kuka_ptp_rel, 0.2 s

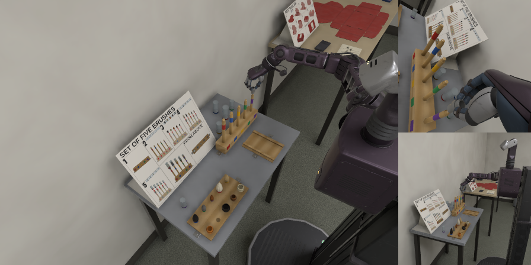R joints 38 70 -38 83 97 -56 -42, 505 -378 211, 7 -1 -100, 76 65 5, 11, tips 13 27 104, 20 50 105, 5 52 105, -9 36 47, -18 35 43. Torso joints 727. Base. Camera 158 522 1058, 38 -50 -77, -84 -54 -7

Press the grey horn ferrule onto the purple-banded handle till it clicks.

PTP_REL {A1 0.16, A2 -0.26, A3 0.04, A4 -0.60, A5 0.06, A6 -0.21, A7 -0.45}
GRIP(0.0)
SET_thumb({thumb_x -0.2, thumb_y -5.9, thumb_z 3.0})
SET_index({index_x 1.2, index_y 2.6, index_z 0.7})
SET_middle({middle_x -0.4, middle_y 2.8, middle_z 0.8})
